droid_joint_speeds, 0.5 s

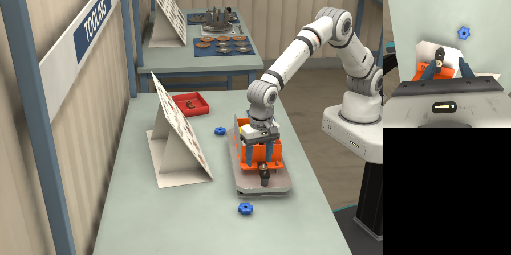R joints -21 41 75 0 63 113, 657 229 147, 0 0 -100, 100 -3 0, 56. Torso joints 506. Camera 1286 1265 905, -32 -82 -47, -92 38 -3

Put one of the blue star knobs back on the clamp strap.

[-0.05, 0.51, -0.67, 0.01, 0.17, -1.51, 0.49, 0.000]
